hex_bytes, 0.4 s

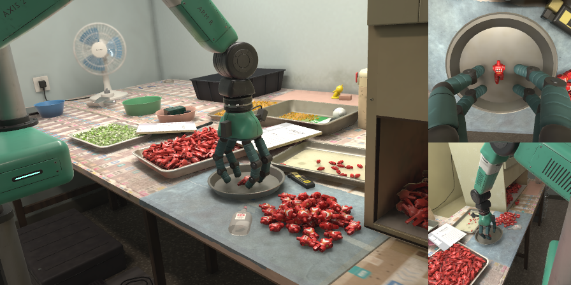R 32 331 794, -1 100 -2, 74 0 -67, 44, tips 18 -30 146, 18 30 146, -18 30 146, -18 -30 146. Camera 354, -3 30 95, 100 9 0

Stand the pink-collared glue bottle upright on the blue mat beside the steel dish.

7258976157AB8786D6A61800800800800800800800800800800800800
